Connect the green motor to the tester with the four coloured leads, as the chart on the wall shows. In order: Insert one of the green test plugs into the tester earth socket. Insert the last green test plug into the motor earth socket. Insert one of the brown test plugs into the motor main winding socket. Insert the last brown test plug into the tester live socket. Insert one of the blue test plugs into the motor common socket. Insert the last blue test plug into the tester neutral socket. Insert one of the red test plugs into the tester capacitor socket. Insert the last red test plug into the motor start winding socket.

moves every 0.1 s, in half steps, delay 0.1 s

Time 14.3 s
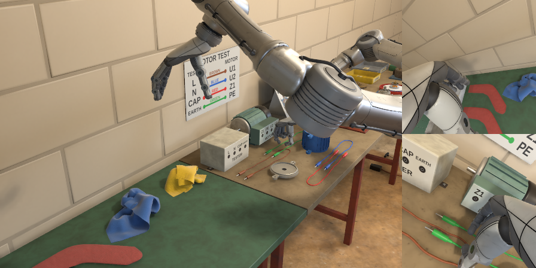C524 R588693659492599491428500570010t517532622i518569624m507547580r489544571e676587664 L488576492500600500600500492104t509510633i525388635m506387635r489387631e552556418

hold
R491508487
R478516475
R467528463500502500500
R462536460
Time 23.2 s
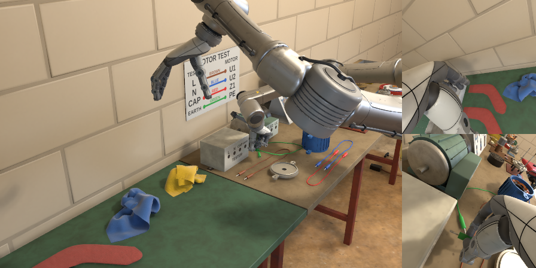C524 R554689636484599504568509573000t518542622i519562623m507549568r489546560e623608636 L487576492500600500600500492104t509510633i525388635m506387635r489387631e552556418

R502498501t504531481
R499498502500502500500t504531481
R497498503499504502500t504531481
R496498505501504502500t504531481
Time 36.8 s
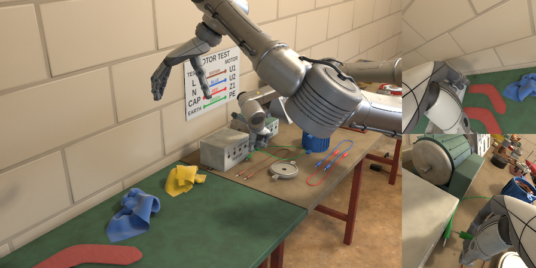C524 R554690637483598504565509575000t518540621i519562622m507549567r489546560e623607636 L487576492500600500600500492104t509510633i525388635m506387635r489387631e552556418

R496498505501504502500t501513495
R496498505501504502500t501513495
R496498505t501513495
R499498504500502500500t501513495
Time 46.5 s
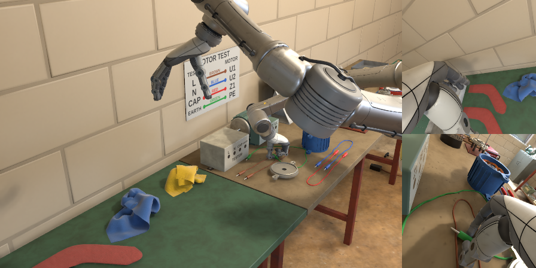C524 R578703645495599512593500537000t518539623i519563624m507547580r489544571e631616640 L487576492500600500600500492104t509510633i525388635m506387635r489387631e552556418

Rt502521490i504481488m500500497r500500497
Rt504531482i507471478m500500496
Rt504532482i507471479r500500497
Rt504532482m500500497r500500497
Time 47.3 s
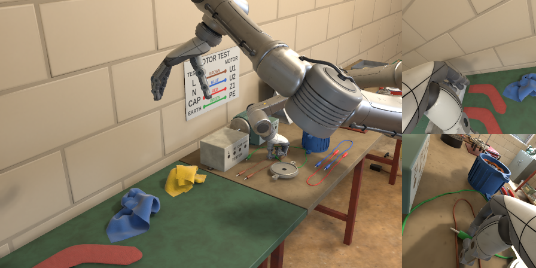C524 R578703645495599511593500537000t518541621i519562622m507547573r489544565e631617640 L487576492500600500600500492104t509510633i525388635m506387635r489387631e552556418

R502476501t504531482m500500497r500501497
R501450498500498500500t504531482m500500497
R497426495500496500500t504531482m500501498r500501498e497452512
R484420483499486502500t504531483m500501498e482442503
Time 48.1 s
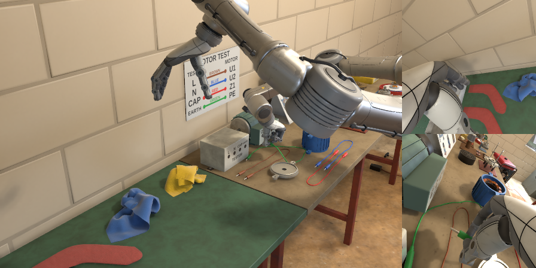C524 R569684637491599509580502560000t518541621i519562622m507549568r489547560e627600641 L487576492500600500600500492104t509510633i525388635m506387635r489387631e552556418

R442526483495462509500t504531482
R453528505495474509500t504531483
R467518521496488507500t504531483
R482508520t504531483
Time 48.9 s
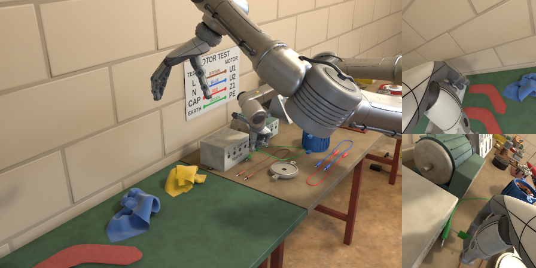C524 R555689636484599502563509577000t518541621i519562622m507549568r489547560e621601636 L487576492500600500600500492104t509510633i525388635m506387635r489387631e552556418

R501498504t503531483
R498498508t503531483
R495498509498500499500t504531482i507471479
R496498507t503531482
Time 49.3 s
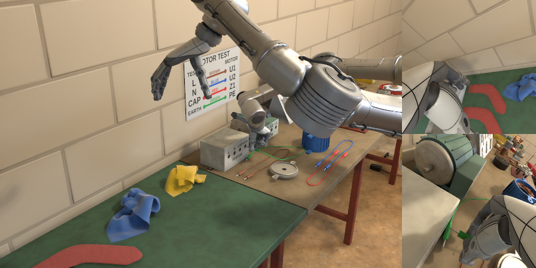C524 R554689637484599502563509577000t518541621i519562622m507549568r489547560e621601635 L487576492500600500600500492104t509510633i525388635m506387635r489387631e552556418

R494500507t503531482
R493498508500500500500t503531483
R496498507t503531483
R496498507t503531483
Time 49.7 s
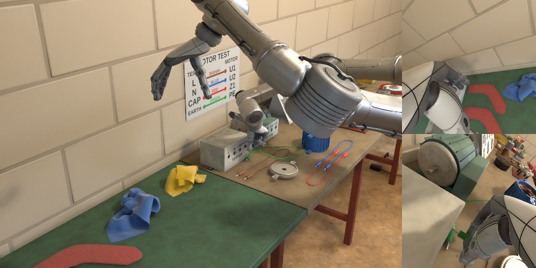C524 R552689638485599501563509577000t518541621i519562622m507549568r489547560e620602634 L487576492500600500600500492104t509510633i525388635m506387635r489387631e552556418

R496498505t503531482
Rt503531482
R501498502t503531482
Rt503531483
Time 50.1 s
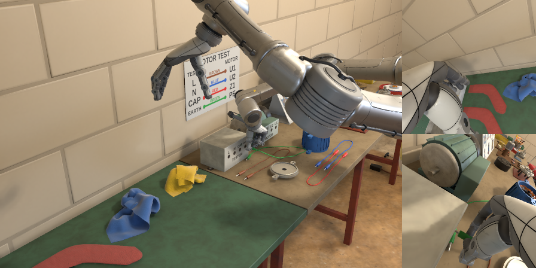C524 R551689639485599501563509577000t518541621i519562622m507549568r489547560e620602634 L487576492500600500600500492104t509510633i525388635m506387635r489387631e552556418

Rt503531483
R499498504t503531483
R496498507t503531482
R493498508t503531482
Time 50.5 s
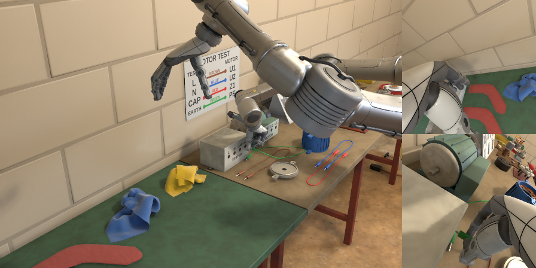C524 R551689639485599501563509577000t518541621i519562622m507549568r489547560e619602633 L487576492500600500600500492104t509510633i525388635m506387635r489387631e552556418

R493498508t503531482
R493498510t503531483
R492498512t503531483
R490498512t503531483
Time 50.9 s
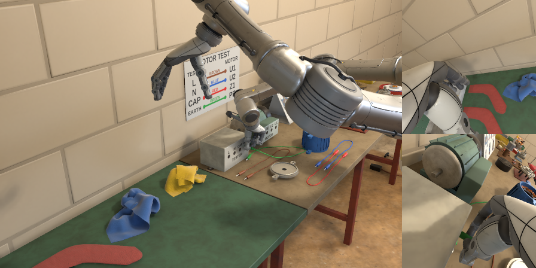C524 R550689640485599501563509577000t518541621i519562622m507549568r489547560e619603632 L488576492500600500600500492104t509510633i525388635m506387635r489387631e552556418

R490498514t503531482
R493498510t503531482
R493498510t504532482
R496500507t504532482
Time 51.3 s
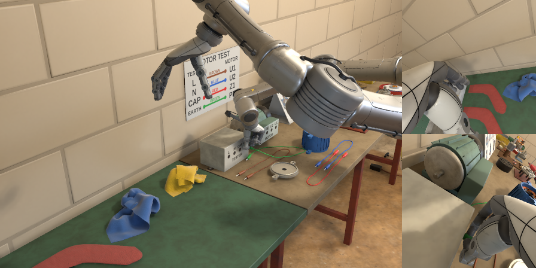C524 R549689641485599501563509577000t518542621i519562622m507549568r489547560e618603631 L488576492500600500600500492104t509510633i525388635m506387635r489387631e552556418

R498498506t504531482
R501498502t504531482
R504500499t504531482
R504498499t504531483
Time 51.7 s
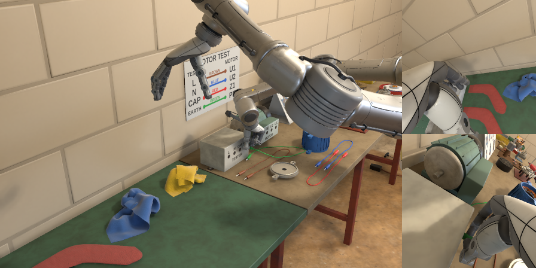C524 R549689641484599501563509577000t518542621i519562622m507549568r489547560e618603632 L487576492500600500600500492104t509510633i525388635m506387635r489387631e552556418

Rt504531483
Rt504531483
Rt504531482
R504500501t504531482
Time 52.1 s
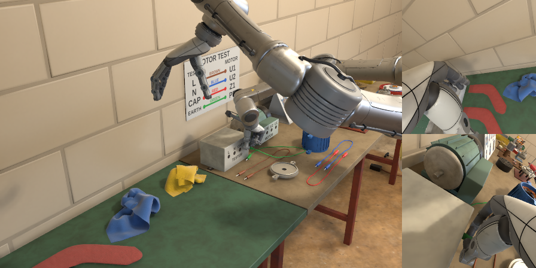C524 R549689641484599501563509577000t518542621i519562622m507549568r489547560e618602632 L487576492500600500600500492104t509510633i525388635m506387635r489387631e552556418

Rt504531482
Rt504531483
R506500500t504531483
Rt504531483
Rt504532482
Rt504532482
Rt504532482
Rt502522490i504480488
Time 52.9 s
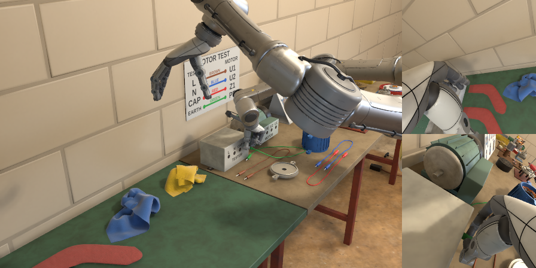C524 R549689641484599501563509577000t518542621i519562622m507549568r489547560e619602632 L487576492500600500600500492104t509510633i525388635m506387635r489387631e552556418

Rt500505498i501494498
Rt500499500i499500500
hold
Ri500501500
Rt500500499
Rt500498499i500503499
Rt500497500i500504499
Rt500497500
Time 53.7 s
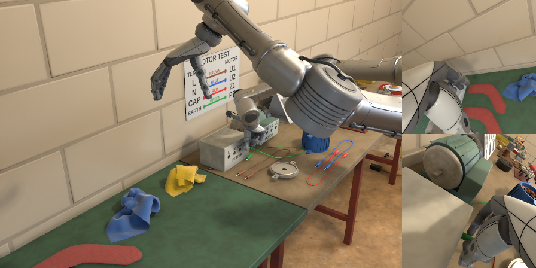C524 R549689641485599501563509577003t518538621i519565622m507549568r489547560e619602632 L487576492500600500600500492104t509510633i525388635m506387635r489387631e552556418

Ri500501501m500499502r500499502
R504492501t499498501i499500501m500498507r500498506
R505478497t499498501i499501501m500498508r500497507
R515464490m499499508r500498507
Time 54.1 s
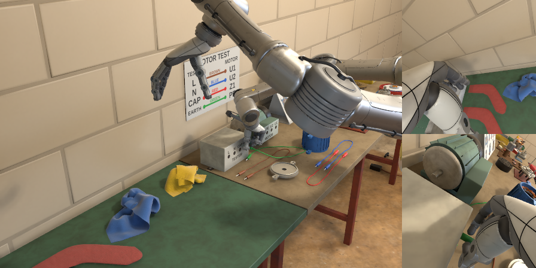C524 R550689641484599501563509577006t517535621i518567623m507547573r489545564e619602633 L487576492500600500600500492104t509510633i525388635m506387635r489387631e552556418

R537456473500496500500m499500505r500499505
R552458465500488500500t500499500
R548474479502470499500m500501502r500500502
R536492498502452499500t500501500i500498500
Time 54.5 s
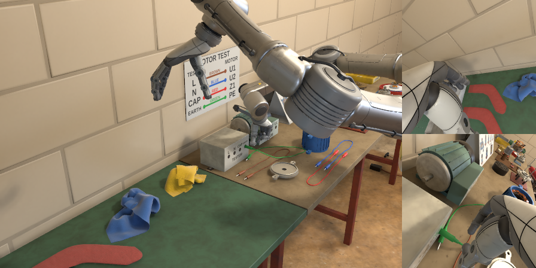C524 R555681636484599501560509580008t517533622i518569623m506547579r489543570e623595638 L487576492500600500600500492104t509510633i525388635m506387635r489387631e552556418

R525500507502444499500t500504499i500496499
R522502511502444499500t500499500i500500501
R520500510502446499500t500502500i500498500
R522500511504446501500t501511497i502489495m500500498r500500498
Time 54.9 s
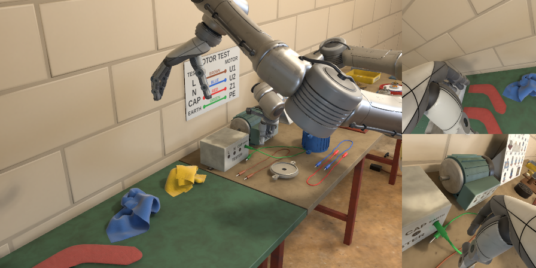C524 R562681637485599497521506598007t517534622i518568624m507547580r489543571e632590645 L487576492500600500600500492104t509510633i525388635m506387635r489387631e552556418

R522500511504444501500t500500501i500499500m500500501r501500500
R521502513504444499500m500500501r500500501
R519500512502446501500r500500501
R519502512502446501500
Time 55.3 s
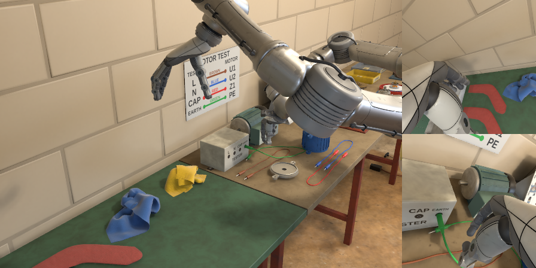C524 R566681639487599495480503598005t517536622i518566623m507547580r489543571e641585652 L487576492500600500600500492104t509510633i525388635m506387635r489387631e552556418

R519500512502446501500
R517504513504446501500
R506512521504446501500
R490522528502448501500
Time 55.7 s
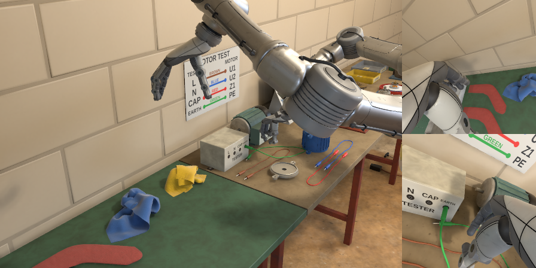C524 R569682641490599493443500582006t517535623i518566624m507547580r489543571e652582657 L487576492500600500600500492104t509510633i525388635m506387635r489387631e552556418

R465538540500454500500
R452546544499464502500
R456538537499476502500
R470524525499488502500
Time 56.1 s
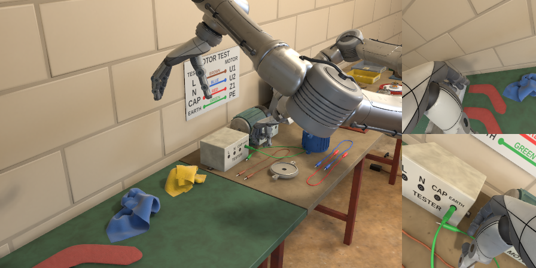C524 R561690649493599491420500560006t517535623i518566624m507547580r489543571e652585657 L487576492500600500600500492104t509510633i525388635m506387635r489387631e552556418

R486510511
R499500502499500502500
hold
hold
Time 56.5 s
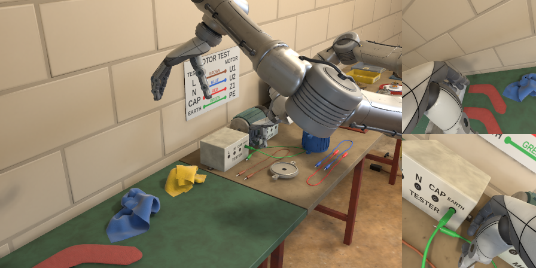C524 R558692652493599490418500557006t517535623i518566624m507547580r489543571e649588656 L487576492500600500600500492104t509510633i525388635m506387635r489387631e552556418

R502500501
hold
R498508501
R489516501
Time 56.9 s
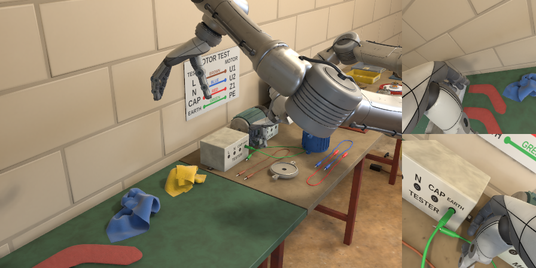C524 R558693652493599490418500558006t517535623i518566624m507547580r489543571e649588656 L487576492500600500600500492104t509510633i525388635m506387635r489387631e552556418

R480530503500502500500
R476540503
R483540501502502501500
R494532500501502502500
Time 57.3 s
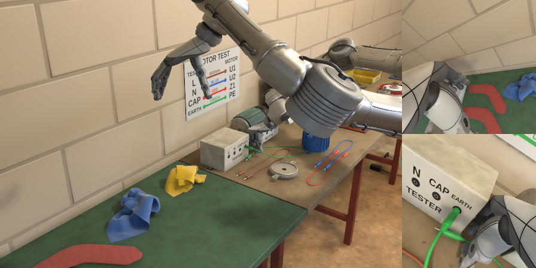C524 R554700652493599490419501558006t517535623i518566624m507547580r489543571e645593654 L487576492500600500600500492104t509510633i525388635m506387635r489387631e552556418

R500516500
hold
R504502499
Rt500501500
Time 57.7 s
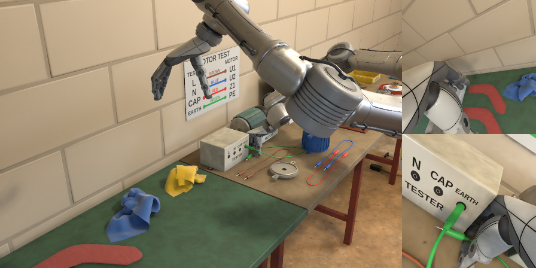C524 R553703652492599490419499559006t517535622i518566623m507547580r489543571e643597652 L488576492500600500600500492104t509510633i525388635m506387635r489387631e552556418

Rt501504500i501496500
Rt501505500
R504502499t501505500i500496500
Rt501505500i500496500
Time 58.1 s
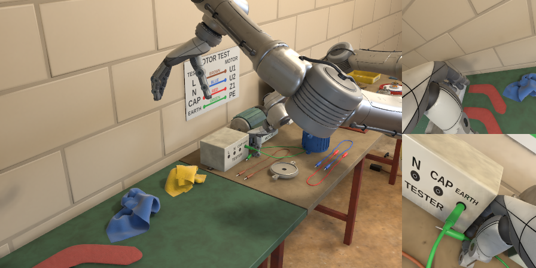C524 R553703653492599491419499559000t518539622i519563623m507547580r489543571e643597652 L487576492500600500600500492104t509510633i525388635m506387635r489387631e552556418

Rt501504500i500496501
Rt500499500i500496501
Rt500503499i500498499
Rt501510497i501492496m500500497r500500497
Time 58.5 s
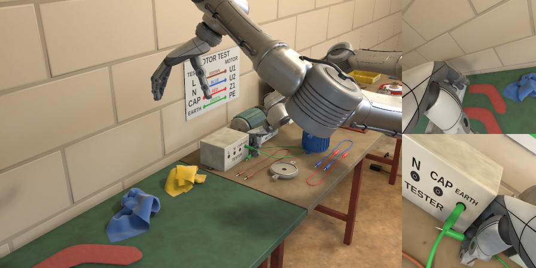C524 R553703653492599491419499559000t518541622i519560624m507547580r489543571e643597652 L487576492500600500600500492104t509510633i525388635m506387635r489387631e552556418

Rt502516494i503488493
Rt502515494i503487493m500500496r500500497
R512500495t501514494m500500497r500500497
R523498486t501513494m500500497r500500497
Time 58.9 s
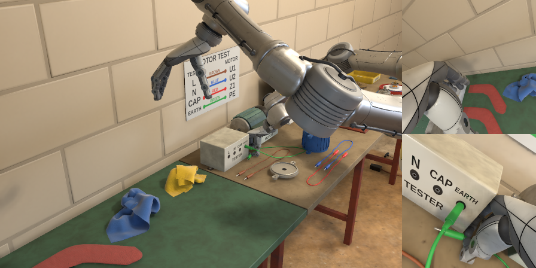C524 R553703653492599491419499559000t519543622i522559623m507547577r489543568e643597652 L487576492500600500600500492104t509510633i525388635m506387635r489387631e552556418

R533498479500500500500t501513495m500500497r500500497
R539496480500502500500t501513495m500500497r500501497
R542496491501508498500t501513495m500500497r500501497e520494510
R542498506501514498500t501511496i497490495m500500497r500501497e520494510
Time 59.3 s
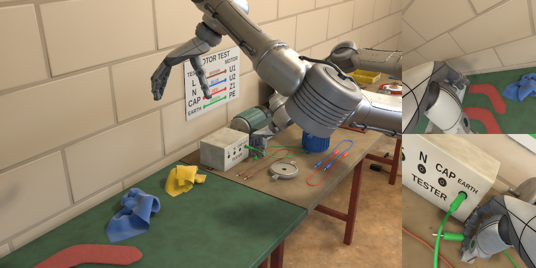C524 R560703650492599490421499561000t519544622i524559623m507547572r489544564e648596655 L487576492500600500600500492104t509510633i525388635m506387635r489387631e552556418

R537500515500516500500t500506497i496494497m500500497r500501497
R529498515500514500500t501505498i498494498m500501497
R519498512500510500500t500503498i500496498m500501500r500500501
Rt499497499i499502499m500499506r500499505
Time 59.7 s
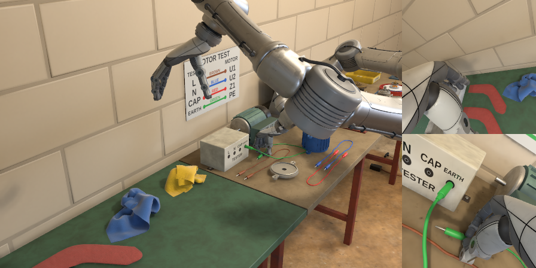C524 R566703652491599491427499569000t518543622i520560624m507548568r489545561e653596657 L487576492500600500600500492104t509510633i525388635m506387635r489387631e552557418

Rt499491500i499508500m500498509r500499506
R502498499t498491500i498509500m500500510r500499506
Rt499493501m500501506r500499506
Rm500500502
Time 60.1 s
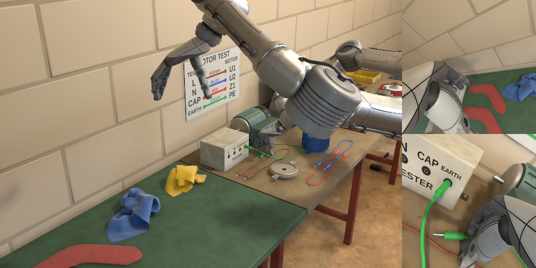C524 R567703653491599491428499570007t517534622i518568623m507547579r489544568e653596657 L487576492500600500600500492104t509510633i525388635m506387635r489387631e552557418

Rm500500501
hold
hold
hold
